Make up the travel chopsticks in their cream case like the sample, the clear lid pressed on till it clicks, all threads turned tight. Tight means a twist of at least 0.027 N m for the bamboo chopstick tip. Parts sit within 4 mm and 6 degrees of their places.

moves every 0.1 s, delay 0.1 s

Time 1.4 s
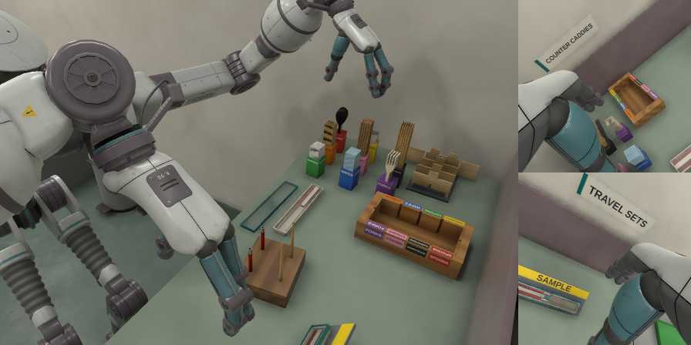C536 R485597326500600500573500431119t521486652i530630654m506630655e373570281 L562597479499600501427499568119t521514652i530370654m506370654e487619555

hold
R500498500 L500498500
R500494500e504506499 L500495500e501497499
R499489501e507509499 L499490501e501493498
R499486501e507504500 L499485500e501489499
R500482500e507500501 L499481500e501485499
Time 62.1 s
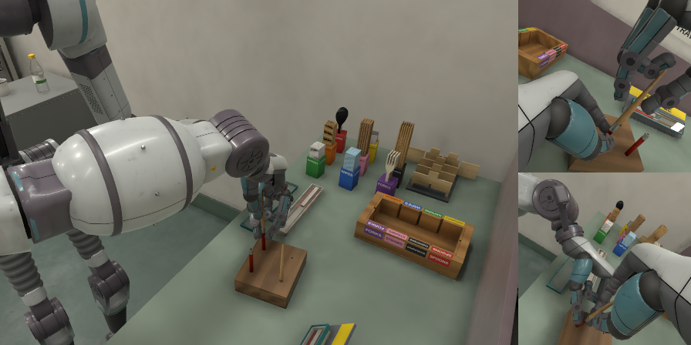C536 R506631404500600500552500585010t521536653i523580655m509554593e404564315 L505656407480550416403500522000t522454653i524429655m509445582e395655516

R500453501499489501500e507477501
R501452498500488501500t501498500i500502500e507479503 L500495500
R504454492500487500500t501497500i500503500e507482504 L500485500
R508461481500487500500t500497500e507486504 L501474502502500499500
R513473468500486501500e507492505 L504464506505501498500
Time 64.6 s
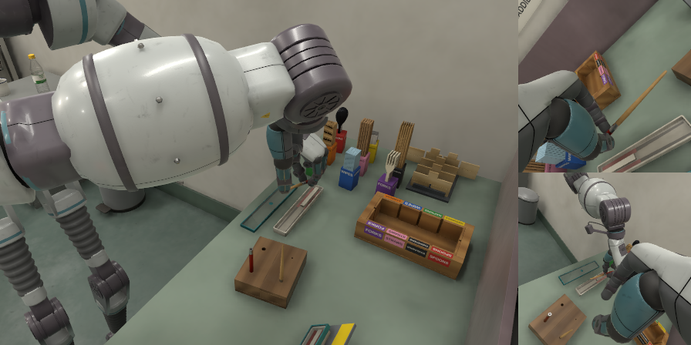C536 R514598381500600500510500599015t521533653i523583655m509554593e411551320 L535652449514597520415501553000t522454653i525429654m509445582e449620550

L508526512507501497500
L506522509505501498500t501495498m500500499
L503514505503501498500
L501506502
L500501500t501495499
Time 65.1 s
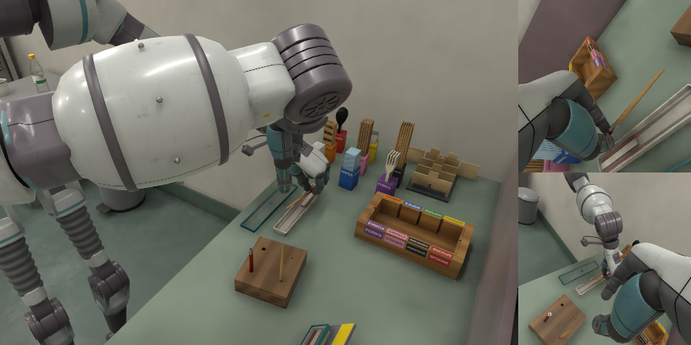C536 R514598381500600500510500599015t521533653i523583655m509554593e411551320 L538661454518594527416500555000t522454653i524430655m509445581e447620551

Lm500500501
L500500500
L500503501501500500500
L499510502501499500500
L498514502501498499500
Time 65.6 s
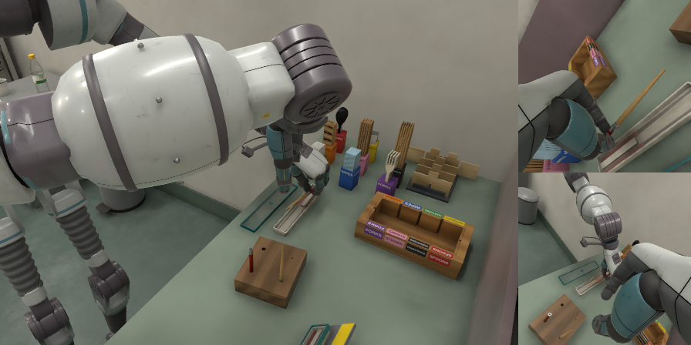C536 R514598381500600500510500599015t521533653i523583655m509554593e411551320 L538663454518594528416500554000t521454653i524430655m509445582e447621551

L498513502
L499510501
L500510500
L500508500t500497499i500503499
L500504500t500499500i500501500
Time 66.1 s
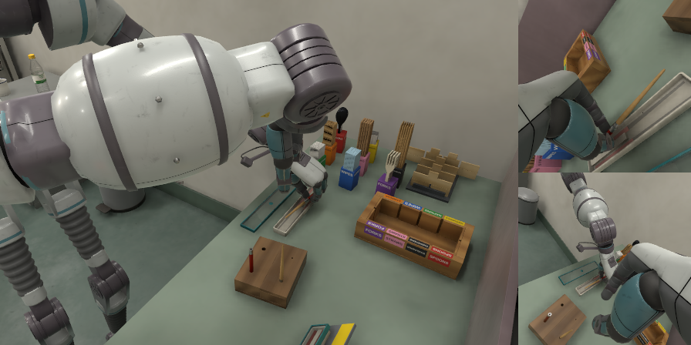C536 R514598381500600500510500599015t521533653i523583655m509554593e411551320 L537669455518594529415500553000t521454653i524430655m509445582e444623550

Lt500501500i500499500
hold
Lt500501500i500499500
Lt500501500i500498500
Lt500505500i499495500m500502504
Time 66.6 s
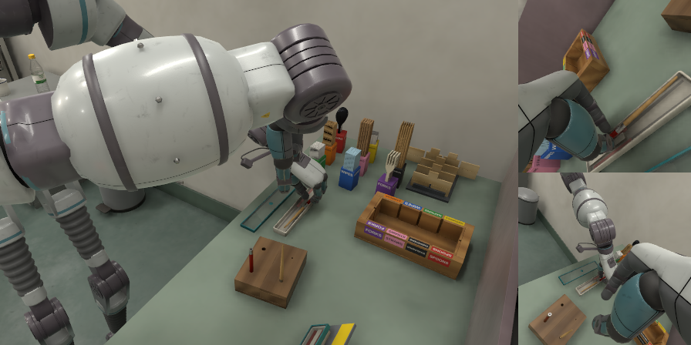C536 R514598381500600500510500599015t521533653i523583655m509554593e411551320 L537669455518594529415500553000t521456654i524428655m509444582e444623550

Lm500502505
Lm500500503
Lm500500503
Lm500500503
L500499500m500500503
Lm500500503
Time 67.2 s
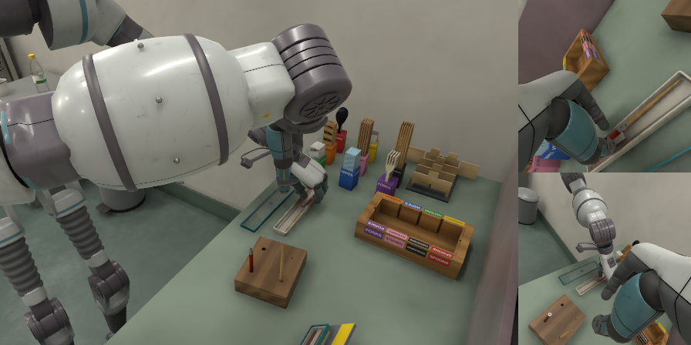C536 R514598381500600500510500599015t521533653i523583655m509554593e411551320 L537669455518594529415500553005t521460654i524424655m509446588e444623550

Lm500500503
L500495500
L500486500m500499502
L498477497498499501500t500503500i500497500
L495470493494499503500t500507500i499494500
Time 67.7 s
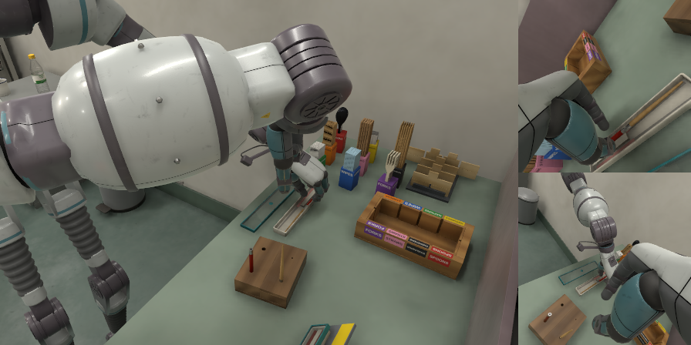C536 R514598381500600500510500599015t521533653i523583655m509554593e411551320 L537665455518594529415500553005t521460654i524424655m509446592e445622550

L491466489489498505500i499494500
L488469486486497506500
L487472484484497507500i500498500
L487473483483497507500
L487473483483497507500
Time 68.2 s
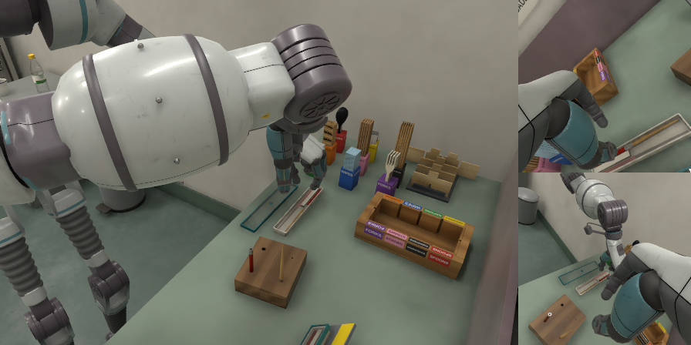C536 R514598381500600500510500599015t521533653i523583655m509554593e411551320 L531649447508600506413504549015t521467653i523417655m509445593e443625549

L486475483484497507500
L486477484483497507500
L486479484483497507500
L486483484483497507500
L486486483483497507500
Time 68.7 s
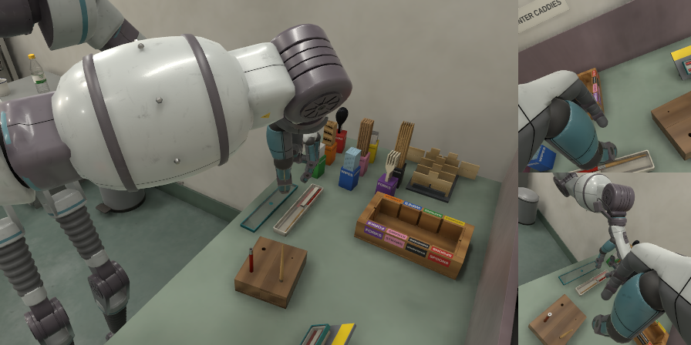C536 R514598381500600500510500599015t521533653i523583655m509554593e411551320 L523635436495597475410507542016t521467653i523417655m509445593e436632543

R500504500 L487491483484497507500
R500512500 L487495483484497507500
R500523500500501500500 L486498483483497507500
R500533500 L486501483483497507500
R500540500500501500500e497519501 L486504483483497507500
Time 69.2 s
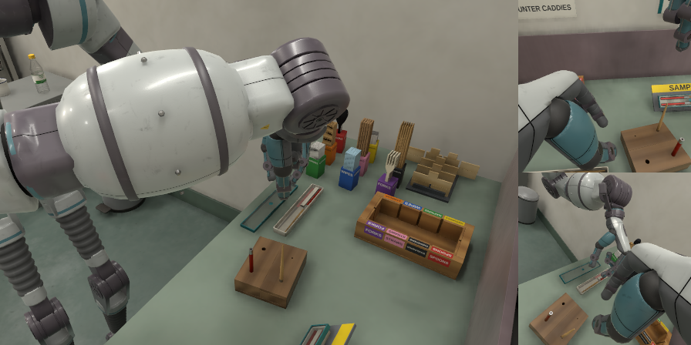C536 R514605381500600500511500599015t521533653i523583655m509554593e411557320 L515631426486583446406506535016t521467653i523417655m509445593e424643534

R500546500500502500500e497520502 L486506483483497507500
R501545500e497521502 L485507483483497506500
R500541500e497521503 L485509482483497506500
R499533500500501500500 L487514481483497507500
R500521499 L488522480483497507500
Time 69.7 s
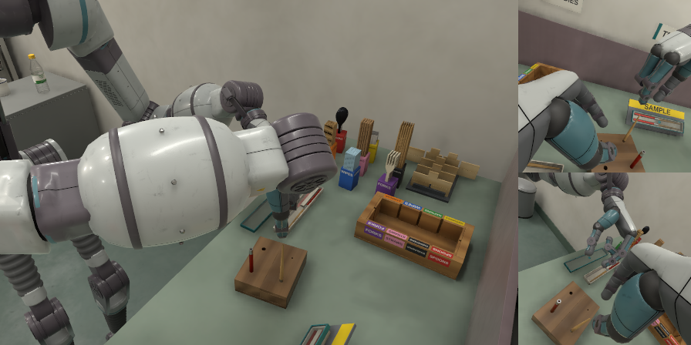C536 R514628382499600500513500599015t521533653i523583655m509554593e410567322 L507634415480560422404504528016t521467653i523417655m509445593e405652523

R500514500 L489531481484497506500
R500506500 L491536482486498506500e473503494
L494533486490498504500e487497507
L497526491493498503500e492498505
L499516495496499502500e495501499
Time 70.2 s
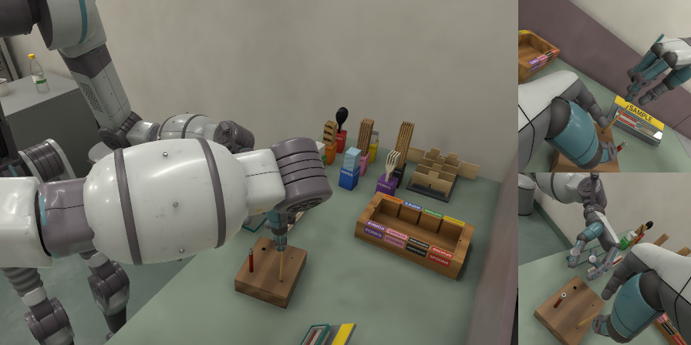C536 R514633381500600500514500599015t521533653i523583655m509554593e410570323 L502649405479537410403500523016t521467653i523417655m509445593e393653520

L499507498
hold
hold
L500500500
R502504500t500504500i500496500 L500501498t500498500i500503500
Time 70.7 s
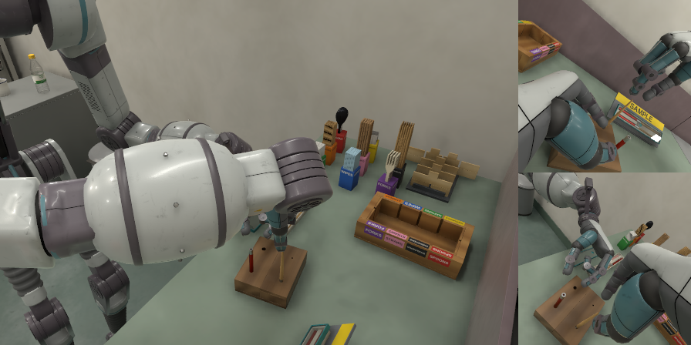C536 R514633381500600500514500599015t521533653i523583655m509554593e410570323 L502651404479534409403500523016t521467653i523417655m509445593e392654519

R505513500500501499500t500503500i500497499 L500501494t500495499
R506525499t501507499i501493498m500500498 L501502493t500498500i500501500
R503536499t500502500i500498500m499500500e502515509 L501501495i500501500
R502539500t500501500i500499500
R500535501t500504499i500496499m500500498
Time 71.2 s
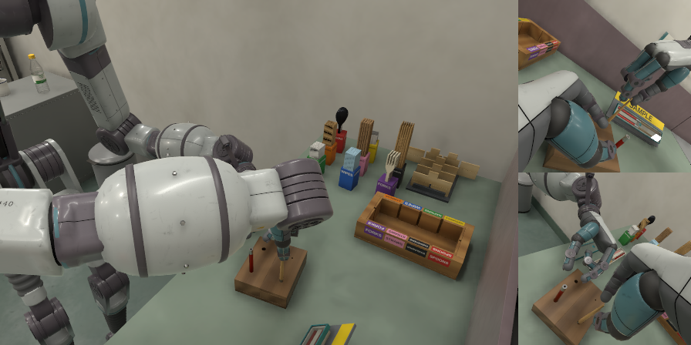C536 R516645381500600500515500599007t522538653i524578654m508554592e411576327 L502652402479534409403500523012t521464653i523419655m509445593e393654517

R499530500t500499500i500501500m500500501
R500521499t500503500i500497500m500500499
R501513500t500506499i501495499m500500496
R500506500t500499501i500502501m500500501
hold
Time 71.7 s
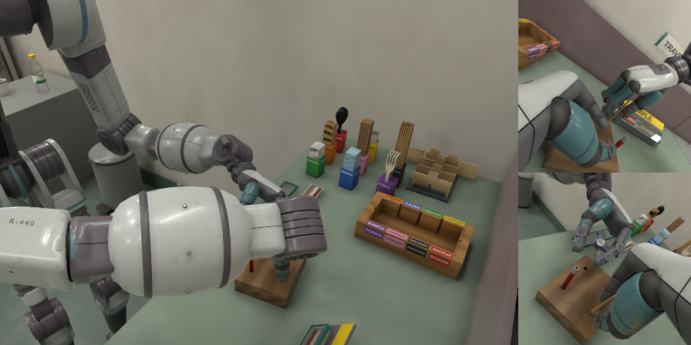C536 R516657381500600500515500599001t522543652i524573654m508555589e410582330 L502652402479534409403500523012t521465653i523420655m509445593e393654518

Ri499505501m500500503
hold
R499500501500499500500t500504500i500496500 Lt500499500
R498500501t500507499 Lt501495499i501504499m500500499
R498500501i501495500 Lt500498500i500501500m499500500
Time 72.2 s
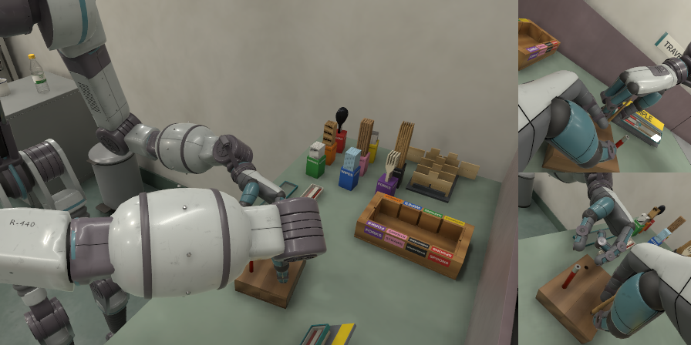C536 R516657381500600500514500599005t522540654i524576655m508554593e410582330 L502652402479534409403500523011t521464653i523420655m509445593e393654518

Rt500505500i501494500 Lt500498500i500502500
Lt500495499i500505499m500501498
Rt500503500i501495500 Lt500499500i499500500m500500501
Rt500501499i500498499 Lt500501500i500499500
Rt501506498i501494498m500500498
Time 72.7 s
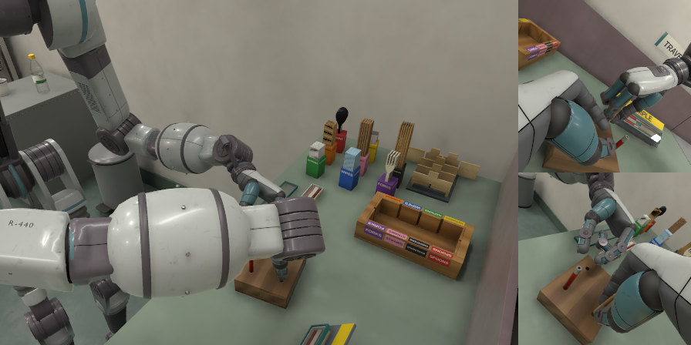C536 R515657382500600500514500599000t522546654i525570656m508554593e410582329 L502652402479534409403500523005t522460653i524423654m508446592e393654518

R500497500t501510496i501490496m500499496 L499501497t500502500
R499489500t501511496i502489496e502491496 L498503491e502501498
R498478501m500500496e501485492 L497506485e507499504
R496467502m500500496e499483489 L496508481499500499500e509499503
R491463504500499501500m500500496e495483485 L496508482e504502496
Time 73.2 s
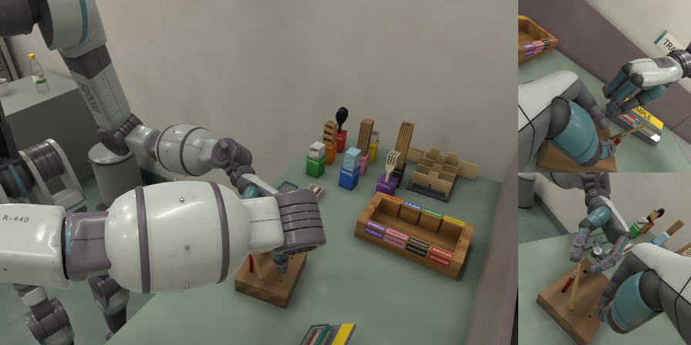C536 R515650382500600500514500599000t522550651i525565653m508554588e409577326 L501654397479534409403500523008t521462653i524422654m508445593e395654518

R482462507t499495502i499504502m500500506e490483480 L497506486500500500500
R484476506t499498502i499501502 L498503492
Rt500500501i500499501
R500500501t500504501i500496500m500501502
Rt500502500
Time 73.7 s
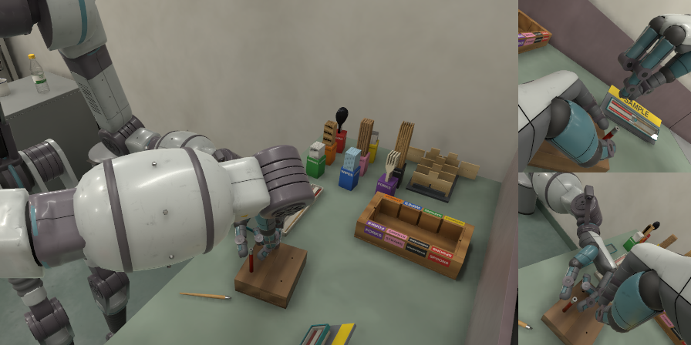C536 R509638384500600500513500599000t521548653i525567655m508554593e406573320 L499656392479534408403500523008t521462653i524422654m508445593e395655516

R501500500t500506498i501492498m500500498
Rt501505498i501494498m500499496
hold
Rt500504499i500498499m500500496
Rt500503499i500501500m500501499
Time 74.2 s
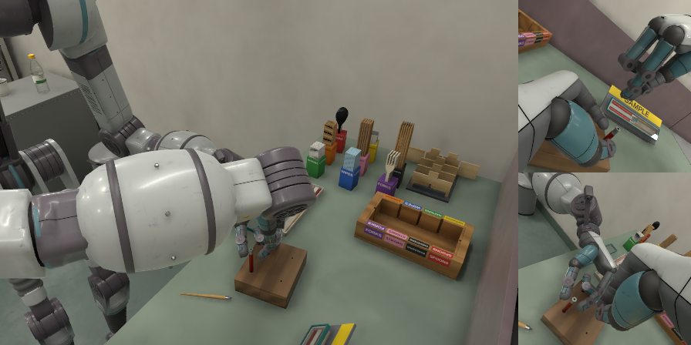C536 R509638384500600500513500599000t521547654i525563654m508553589e407573320 L499656392479534408403500523008t521462653i524422654m508445593e395655516

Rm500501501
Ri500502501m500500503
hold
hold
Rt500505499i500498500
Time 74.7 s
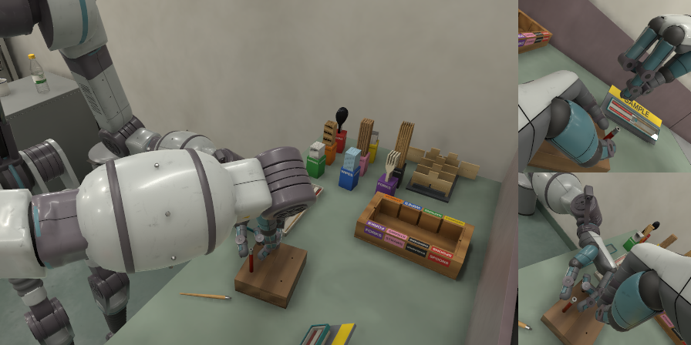C536 R509638384500600500513500599000t521548653i525565655m508554591e407573320 L500656392479534408403500523008t521462653i524422654m508445593e395655516

Rm500500498
Rm500500497 Lt500502500i499498500
R498497494t500501499i501500500m500500498 L501498505
R495493487t500492500i499509501m500500502 L503495513
R491488477t500484500i497519501m500500504 L505490521
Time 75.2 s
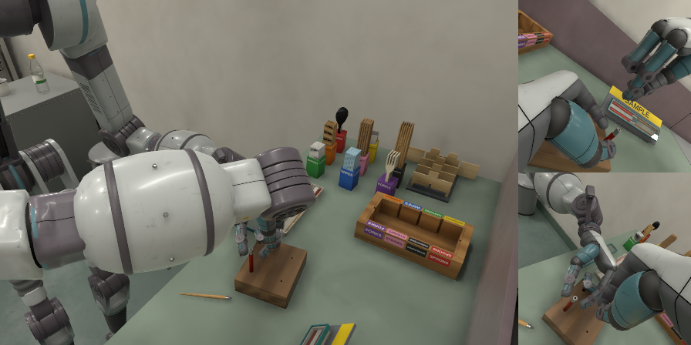C536 R508636381500600500513500599000t521548653i525567656m508554589e405572319 L500655394479534408403500523011t521464653i523420655m508445593e395654518

R487485468t500484500i497517499m500500504 L506485528i500499500
R485481461e480488478 L505474524
R484479459e479486478 L503462515
R484479457e479487479 L501459508
R483480456e479489480 L500465504
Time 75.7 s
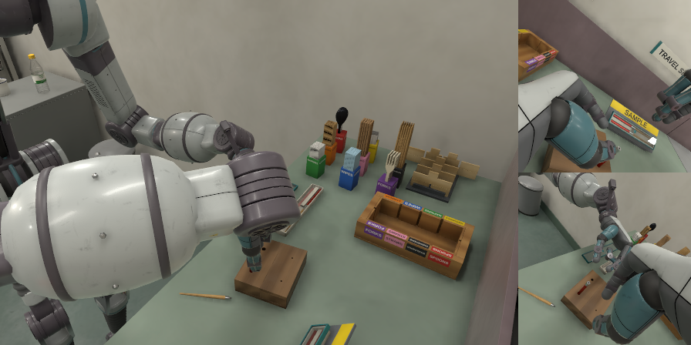C536 R500626361500600500513500599016t521532653i523584655m508554593e394566307 L502639405479534408403500523011t521464653i523420655m508445593e399651526

R484479457e479489481 L501473502
R484478457e480488483 L501480501
R485481461t500501500e482489486 L501489501
R487482465e485489489
R490487473
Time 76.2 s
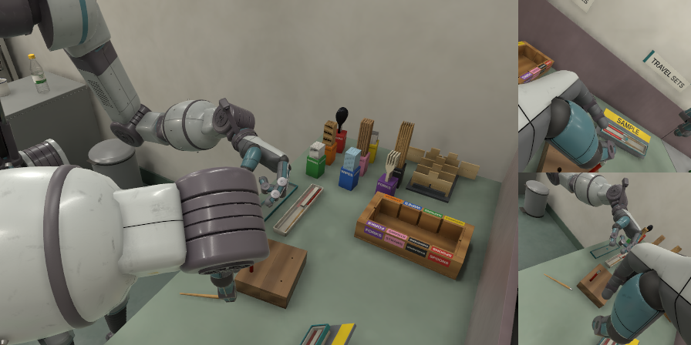C536 R492615339500600500513500599016t521532653i523584655m508554593e383561298 L503630406479534408403500523011t521464653i523420655m508445593e402651526

R494491482
R497496490
hold
hold
R500500501
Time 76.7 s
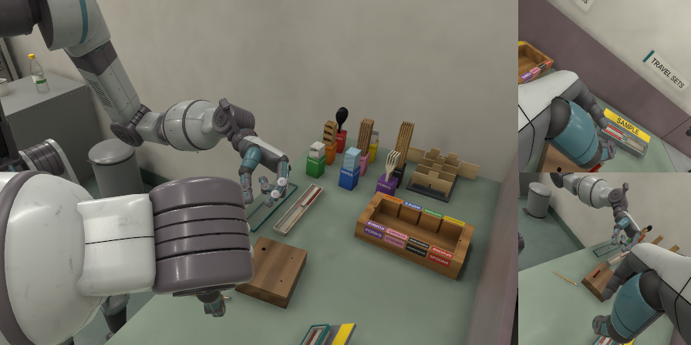C536 R490613334500600500513500599016t521533653i523584655m508554593e381559297 L503630406479534408403500523011t521464653i523420655m508445593e402651526

hold
Lt500501501i499499501
Lt500508502i499490502
Lt500524503i499476502
Lt501536501i499460499
Lt501537498i500466498
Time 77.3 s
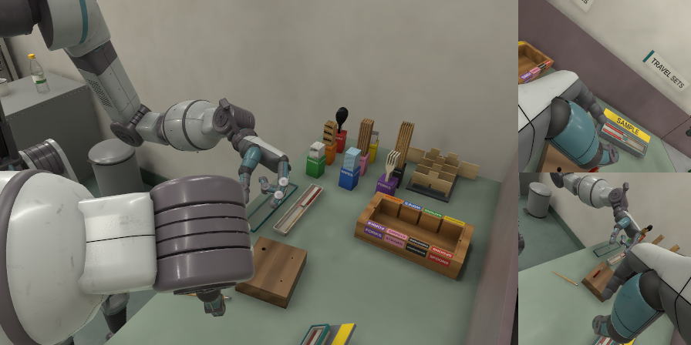C536 R490613334500600500513500599016t521533653i523584655m508554593e381559297 L503630406479534408403500523046t521486656i522395657m508445593e402651526

Lt501528496i500476496
Lt500515496i500490497
hold
hold
hold
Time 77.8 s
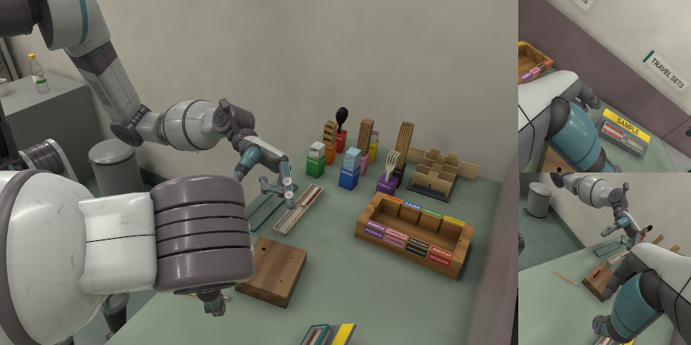C536 R490613334500600500513500599016t521533653i523584655m508554593e381559297 L503630406479534408403500523083t522513652i522374654m508445593e402651526

hold
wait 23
L499501498501502498500t500492502i500502501
L498502496503505496500t500488502i500506501
L497504494505508493500t499486501i499509500
L497505492506510491500t499487500i499510500
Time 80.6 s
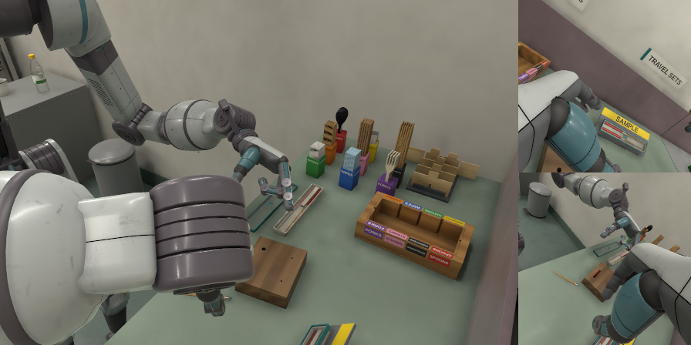C536 R490613334500600500513500599016t521533653i523584655m508554593e381559297 L502631404476538411404504528072t522505653i522379655m508445593e406649529

L496506491507511490500t500489500i500510500
L495506490508512490500t500490500i500510500
L494506489508513489500t500491496i500510498
L495505489508513489500t501490489i500510492
L495506490508512489500t502490484i502510487e528491504
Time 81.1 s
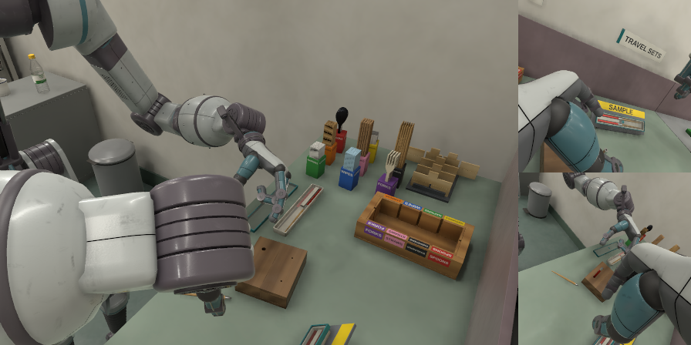C536 R490613334500600500513500599016t521533653i523584655m508554593e381559297 L499635400466555424415517549046t521487651i521396653m508445593e422643535

L494506489507512490500i503509483e527491501
L494506488507512490500t502494490i503509488e528490501
L495505489508512489500t501493495i502509494e530489500
L494507490508513489500t500490497i501510499e529489499
L494505489508513489500t500490499i501510500
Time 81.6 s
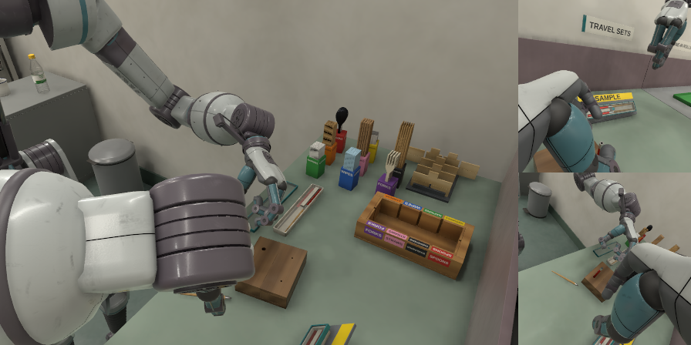C536 R490613334499600500513500599016t521533653i523584655m508554593e381560297 L495640394464572441433524570025t524474634i525412635m508445593e437638535

L493505488508512489500i501505500
L493506489508512490500t500496500i500504500
L493506489507512490500t500501500i500502500
L494506489507512489500t500500499
L493507488508513489500t500498500
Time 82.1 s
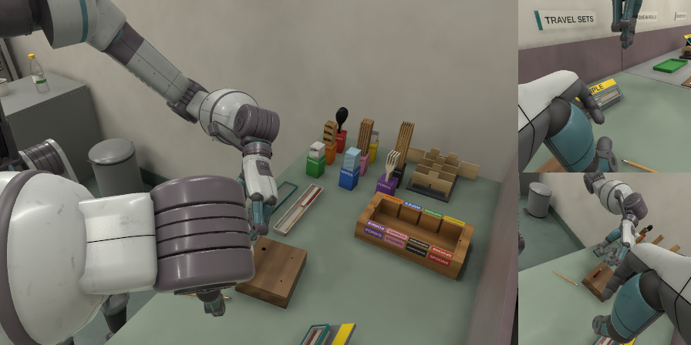C536 R490613334500600500513500599016t521533653i523584655m508554593e381560297 L492643389468586460456524587013t524466633i526421635m508445593e452632531

L493506489508513490500t500501500i500501500
L492506489508512490500t500498499i500503499m500500498
L492507489508512489500t500498500i500500499m500501500
L492508489507512489500t500498499i500501499m500500499
L492511489507512489500t500499501i500498501m500500501
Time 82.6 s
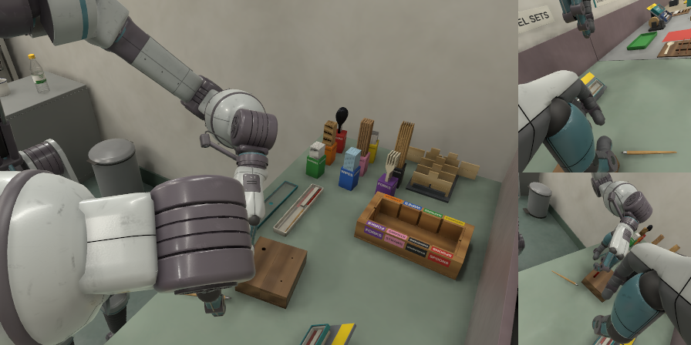C536 R490613334500600500513500599016t521533653i523584655m508554593e381559297 L488648384481596480483516597010t524464633i526422635m508446593e464628523

L492518488508512490500i500499501
L492526488508512490500
L492532489507511490500e502506481
L492533490506510492500
L495526493504507494500
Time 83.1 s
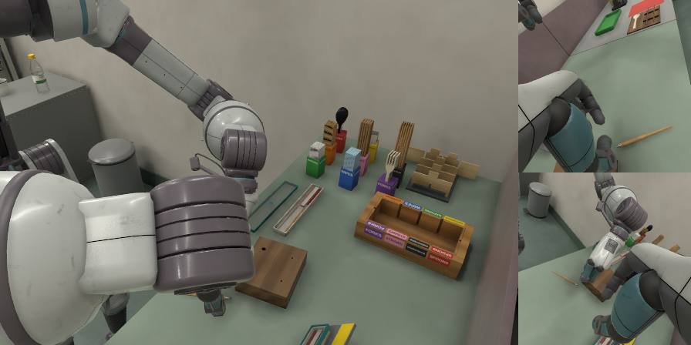C536 R490613334499600500513500599016t521533653i523584655m508554593e381559297 L485661379497600496507504600010t524463634i526421635m508446593e467630513

L497518496502504496500
L499509499501502498500
L499503500
hold
hold
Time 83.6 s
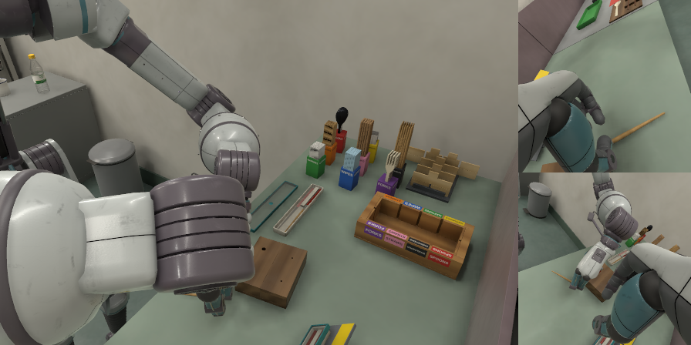C536 R490613334500600500513500599016t521533653i523584655m508554593e381559297 L483668377502600500513500599010t524463634i526421635m508446593e467630512

L500507500
L500513501
L499515501
L500513501500501500500
L500511501
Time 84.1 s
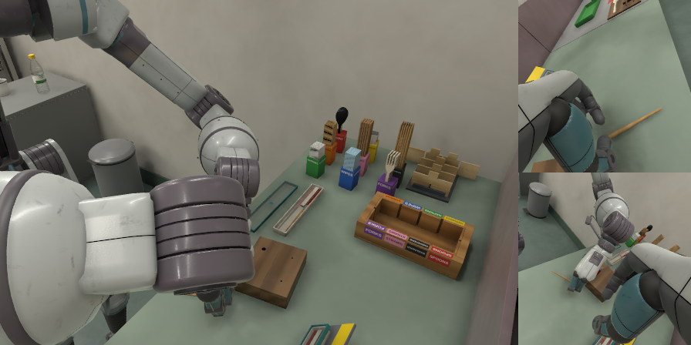C536 R490613334500600500513500599016t521533653i523584655m508554593e381559297 L483674378502600500513500599010t524463634i526421635m508446593e465632512

L500509500
L500506500
hold
hold
hold
L500501500
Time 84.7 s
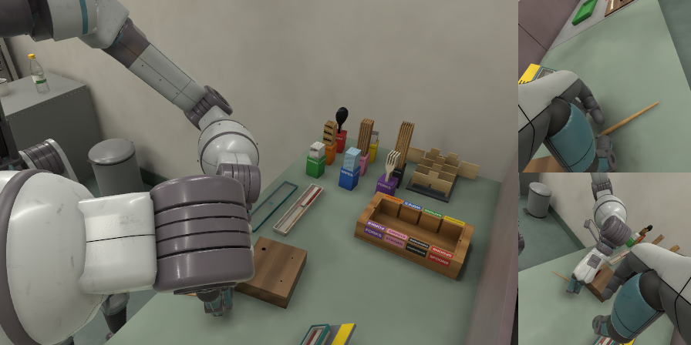C536 R490613334500600500513500599016t521533653i523584655m508554593e381559297 L483676378502600500514500599010t524463634i526421635m508446593e465632513

L500502500
L500503500
L500503500
L500504500
L500504500
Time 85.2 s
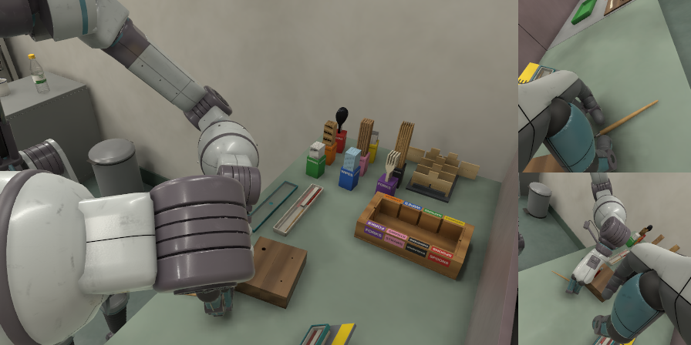C536 R490613334500600500513500599016t521533653i523584655m508554593e381559297 L483678378502600500514500599010t524463634i526421635m508446593e464632513

L499503500
L500500500
hold
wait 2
Li499499501
hold
